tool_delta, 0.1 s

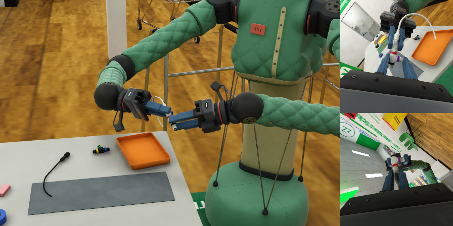R 1 581 1219, 88 2 -48, 27 80 53, 14. L 25 603 1192, -95 30 12, 31 79 53, 35. Camera 785, 1 43 90, 100 -1 0

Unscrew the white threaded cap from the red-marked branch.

R500500501477500478486 L500499500500500500465
